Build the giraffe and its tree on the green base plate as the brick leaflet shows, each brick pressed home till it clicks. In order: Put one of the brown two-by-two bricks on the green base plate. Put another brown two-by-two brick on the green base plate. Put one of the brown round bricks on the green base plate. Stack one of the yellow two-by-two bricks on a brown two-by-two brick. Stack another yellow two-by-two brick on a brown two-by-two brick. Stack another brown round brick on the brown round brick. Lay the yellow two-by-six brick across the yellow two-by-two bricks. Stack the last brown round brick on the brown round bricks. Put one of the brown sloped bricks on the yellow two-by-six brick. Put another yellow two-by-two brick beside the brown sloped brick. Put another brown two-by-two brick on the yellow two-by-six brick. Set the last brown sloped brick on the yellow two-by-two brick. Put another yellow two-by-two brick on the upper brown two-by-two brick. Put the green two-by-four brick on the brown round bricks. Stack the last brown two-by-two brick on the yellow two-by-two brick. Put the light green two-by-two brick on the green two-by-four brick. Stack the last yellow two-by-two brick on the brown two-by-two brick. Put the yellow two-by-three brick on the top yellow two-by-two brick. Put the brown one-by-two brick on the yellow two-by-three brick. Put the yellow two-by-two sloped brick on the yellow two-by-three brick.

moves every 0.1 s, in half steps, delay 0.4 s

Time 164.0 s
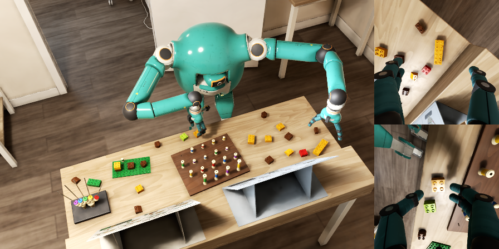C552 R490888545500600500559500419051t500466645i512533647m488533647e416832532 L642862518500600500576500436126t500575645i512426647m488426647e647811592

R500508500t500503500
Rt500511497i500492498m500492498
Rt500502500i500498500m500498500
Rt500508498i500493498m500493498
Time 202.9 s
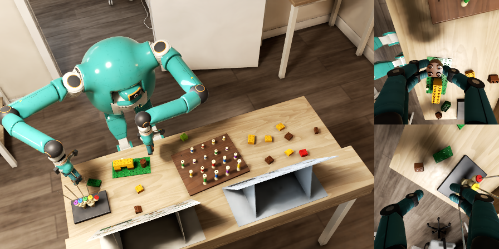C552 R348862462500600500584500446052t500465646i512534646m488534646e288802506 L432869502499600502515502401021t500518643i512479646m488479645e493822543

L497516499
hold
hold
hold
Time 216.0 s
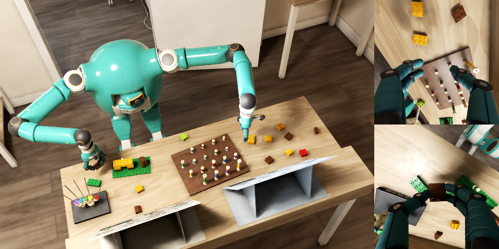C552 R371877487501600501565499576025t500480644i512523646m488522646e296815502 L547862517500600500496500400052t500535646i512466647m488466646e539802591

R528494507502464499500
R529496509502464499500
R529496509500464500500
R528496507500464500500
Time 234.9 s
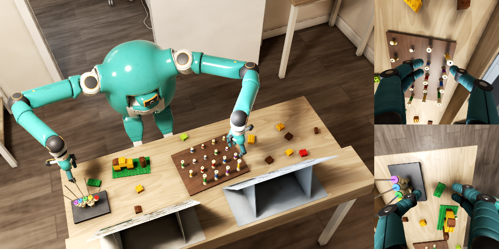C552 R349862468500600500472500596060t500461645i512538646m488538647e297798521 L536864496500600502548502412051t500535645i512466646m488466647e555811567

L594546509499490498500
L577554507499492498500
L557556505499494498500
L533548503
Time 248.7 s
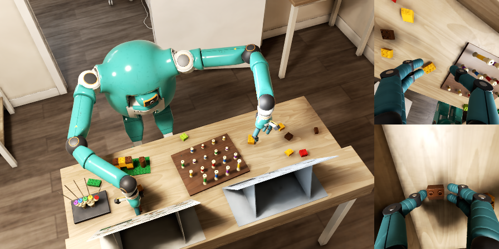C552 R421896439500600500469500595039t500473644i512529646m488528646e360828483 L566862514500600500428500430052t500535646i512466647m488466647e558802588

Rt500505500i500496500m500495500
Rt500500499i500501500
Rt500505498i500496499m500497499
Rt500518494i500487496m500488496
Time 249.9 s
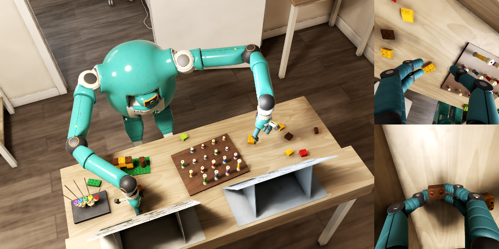C552 R421896439500600500469500595025t500479645i512521646m488522646e360828483 L566862514500600500428500430052t500535646i512466647m488466647e558802588

R496486508
R495470515500502500500
R491466518500516500500
R492474520500530500500
R492482520500536500500
R493486517500536500500
R493486517501538502500
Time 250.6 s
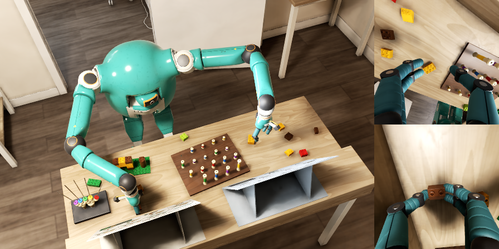C552 R420893441500600500470500595026t500479645i512521646m488522646e358827483 L566862514500600500428500430052t500535646i512466647m488466647e558802588

R493486517503538501500
R493486517502538499500
R494488519500538500500
R494488519501536502500
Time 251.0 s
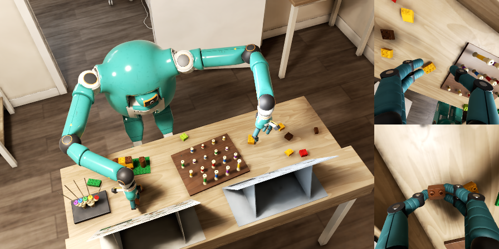C552 R418889445500600499494501600026t500479645i512521646m488522646e353825483 L566862514500600500428500430052t500535646i512466647m488466647e558802588

R491488518501536502500
R491488518500538500500
R492488520500538500500
R492488520502538499500e485490501
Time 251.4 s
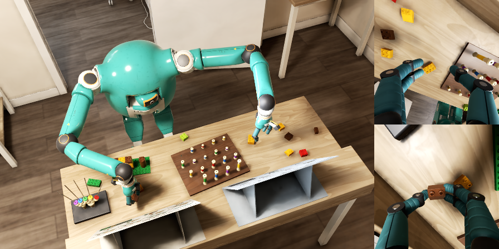C552 R417886449500600500522500597026t500479645i512521646m488522646e350824483 L566862514500600500428500430052t500535646i512466647m488466647e558802588

R493488517502538499500
R494488519500536500500
R492490520500536500500
R492490520501538502500
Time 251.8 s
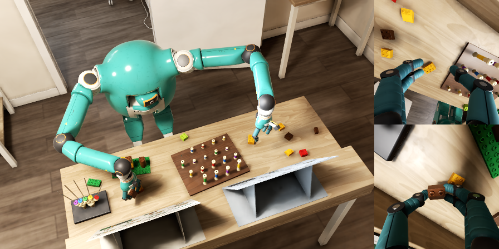C552 R415883453500600500548500588026t500479645i512521646m488522646e347824484 L566862514500600500428500430052t500535646i512466647m488466647e558802588

R492490520501538502500
R492490520500538500500
R492490520502538499500
R492490520502538499500
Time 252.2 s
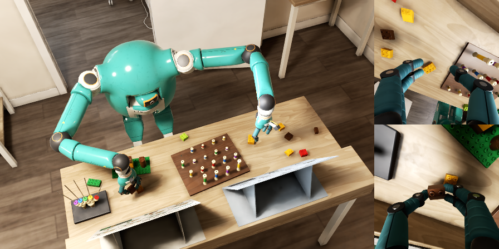C552 R414881457500600500570499571026t500479645i512521646m488522646e344822484 L566862514500600500428500430052t500535646i512466647m488466647e558803588

R492490520500536500500
R492492520500536500500
R494492519500534500500
R496496512500522500500
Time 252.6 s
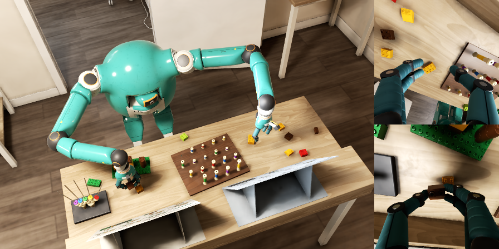C552 R412878461500600501588499548026t500479645i512521646m488522646e341822485 L566862514500600500428500430052t500535646i512466647m488466647e558803588

Rt500524490
hold
hold
R496494508500516500500
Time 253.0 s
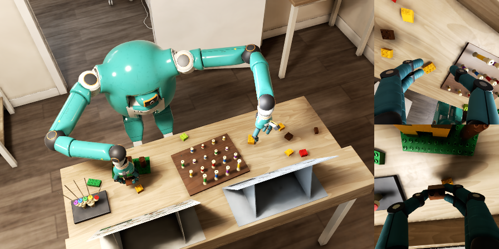C552 R411876466501600501597499523026t500479645i512521646m488522646e338821486 L566862514500600500428500430052t500535646i512466647m488466647e558803588

R493492517500532500500e491488503
R492490520500538500500t500524490i500479492m500480492
R492490520500538500500
R491494522500538500500
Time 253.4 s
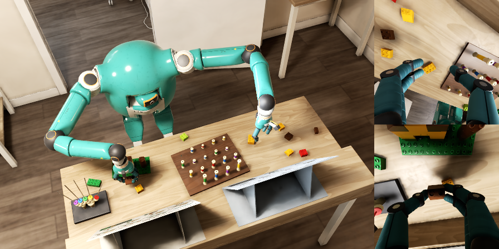C552 R410876466501600501598499520026t500478645i512520646m488521646e338821486 L566862514500600500428500430052t500535646i512466647m488466647e558803588

R493492522500538500500
R492492520502538499500
R492492520502536499500
R490492520500536500500
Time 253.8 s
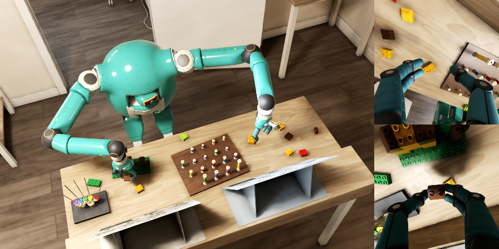C552 R409874470501600500600499494026t500478645i512520646m488521646e335819487 L566862514500600500428500430052t500535646i512466647m488466647e558802588

R493492522500538500500
R493494522500538500500
R492494520500538500500
R492494520500538500500
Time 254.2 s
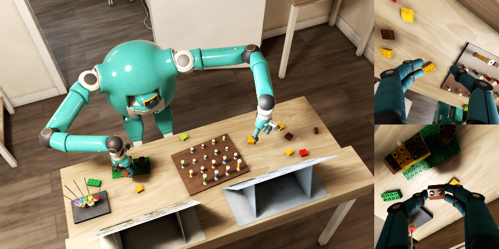C552 R407873475502600501594499466026t500478645i512520646m488521646e332819488 L566862514500600500428500430052t500535646i512466647m488466647e558802588

R491494522500536500500
R491494522500536500500
R493494522500538500500
R493494522500538500500
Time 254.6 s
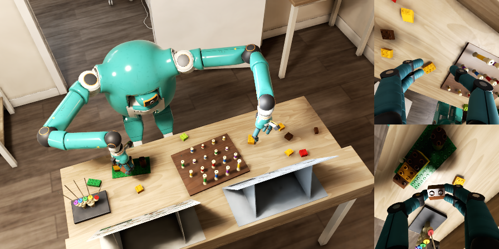C552 R406871479502600500581498441026t500478645i512520646m488521646e330818489 L566862514500600500428500430052t500535646i512466647m488466647e558802588

R491496522500538500500
R490496520500538500500e493488505
R493496522500538500500
R493496522500538500500
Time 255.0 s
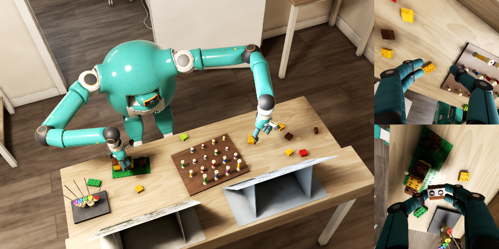C552 R404870483502600499564498424026t500478645i512520646m488521646e328817490 L566862514500600500428500430052t500535646i512466647m488466647e558802588

R491500522502536499500
R490504525500532500500
R490506527500526500500
R493512522500514500500
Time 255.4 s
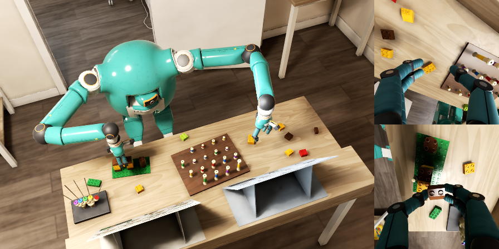C552 R402869489502600498537498407026t500478645i512520646m488521646e326816491 L566862514500600500428500430052t500535646i512466647m488466647e558802588

R495516515
hold
R499504503
hold
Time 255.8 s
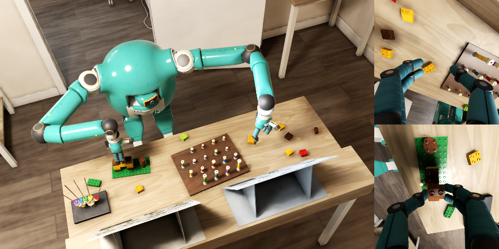C552 R400869493501600498516498401026t500478645i512520646m488521646e324816492 L566862514500600500428500430052t500535646i512466647m488466647e558802588

hold
R497504499500502500500
R497510497
R497514497
R499516498
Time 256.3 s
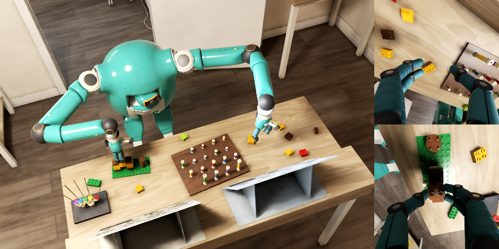C552 R399872496501600498512498401026t500478645i512520646m488521646e323817493 L566862514500600500428500430052t500535646i512466647m488466647e558802588

R500516500
R500516500
R500518500
R500522500
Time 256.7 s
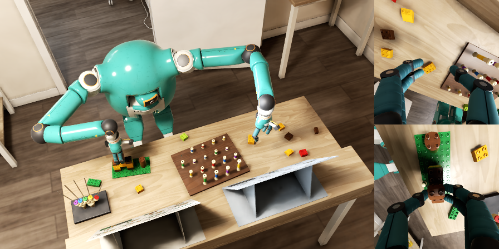C552 R399873496501600499511498401026t500478645i512520646m488521646e323817493 L566862514500600500428500430052t500535646i512466647m488466647e558802588

hold
Rt500526488m500480493
hold
hold
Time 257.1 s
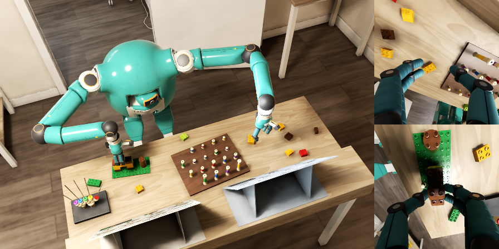C552 R399876495502600498511498401025t500478645i512520646m488521646e323819493 L566862514500600500428500430052t500535646i512466647m488466647e558802588

R500508500t500521492i500483495m500484495
R500500500t500507498i500494499m500494499
R500500500t500499500i500501500m500501500
Rt500498500i500502500m500502500
Rt500497500i500503500m500503500
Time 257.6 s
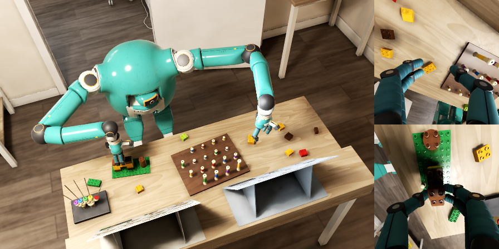C552 R399876495502600498511498401025t500478644i512520646m488521646e323819493 L566862514500600500428500430052t500535646i512466647m488466647e558802588

Rt500496500i500504500m500504500
Rt500493500i500508500m500507500
Rm500505500
Ri500505500m500504500
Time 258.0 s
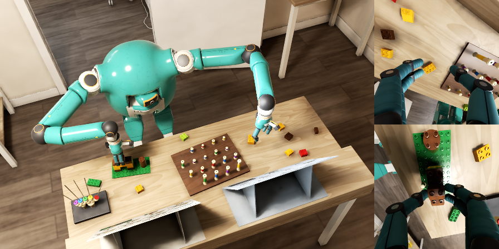C552 R399876495501600498511498401030t500476645i512523646m488523646e323819493 L566862514500600500428500430052t500535646i512466647m488466647e558802588

R500496500
R501480497
R506462492500498500500t500496500i500504500m500504500
R518454472502490499500
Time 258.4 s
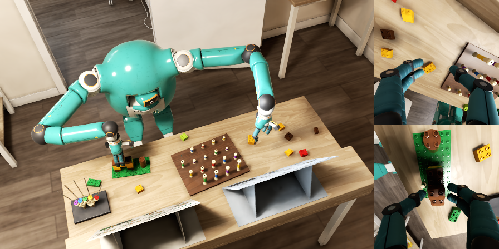C552 R399876495501600499511498401042t500470645i512529647m488529646e323819493 L566862514500600500428500430052t500535646i512466647m488466647e558802588

R533458450503478501500i500503500
R545486429501470502500
R552520418501468502500
R552546418501468502500e558524477
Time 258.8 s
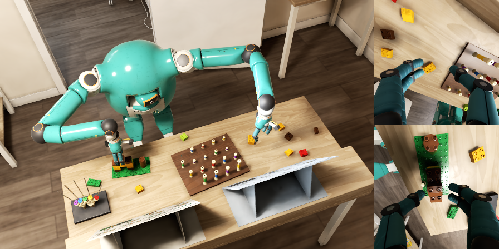C552 R400870494502600498513498401048t500467645i512532647m488532646e323817493 L566862514500600500428500430052t500535646i512466647m488466647e558802588

R547558424500468500500
R541560435500470500500
R533558448500474500500
R522548467498484501500
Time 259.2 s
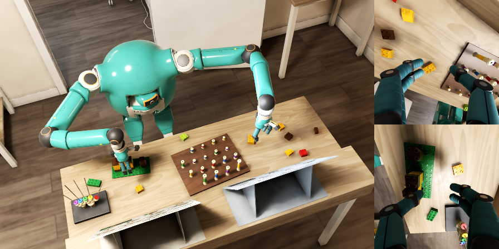C552 R408868481501600500531500405052t500465645i512534647m488534646e333818488 L566862514500600500428500430052t500535646i512466647m488466647e558802588

R511534483
R504518492497498499500
hold
hold
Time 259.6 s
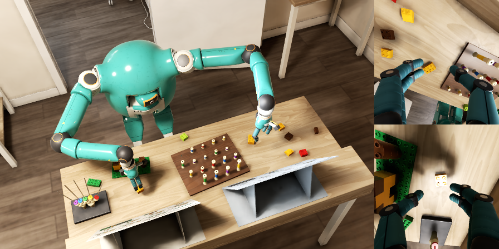C552 R417882465500600501552501415052t500465645i512534647m488534646e344824485 L566862514500600500428500430052t500535646i512466647m488466647e558802588

hold
R506522504500498500500t500501500i500498500m500499500
R511546507t500508499i500494499m500494499
R508552506t500504500i500495500m500495500
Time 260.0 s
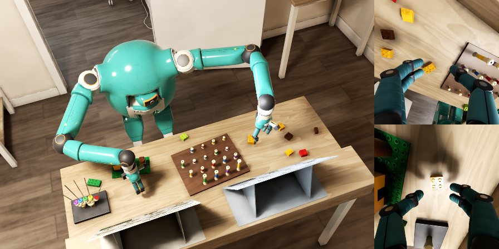C552 R418885464500600500553500415052t500465645i512534647m488534646e346826484 L566862514500600500428500431052t500535646i512466647m488466647e558802588

R503542501t500504501i500495501
R499528498t500503501i500496501m500497501
R500516500t500501501i500499500m500499501
R500506500t500508498i500493498m500493499
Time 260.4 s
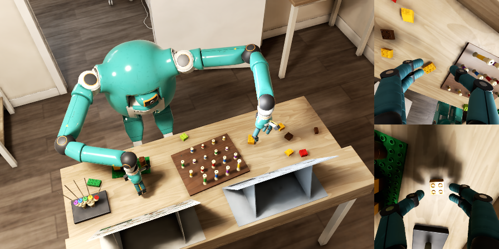C552 R420891465500600500554500416045t500469645i512531646m488531646e347828485 L566862514500600500428500430052t500535646i512466647m488466647e558802588

Rt500516495i500487496m500487497
Rt500518494i500485496m500485496
Rt500517494i500486496m500485496
Rt500527488i500478492m500478492
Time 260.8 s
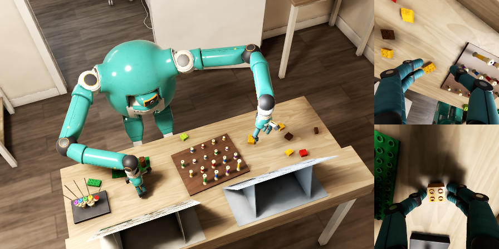C552 R420896465500600500554500416039t500471646i512527647m488528647e348832485 L566862514500600500428500430052t500535646i512466647m488466647e558802588

hold
Rt500528487i500477492m500477492
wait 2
R499486503i500476491
R498466507
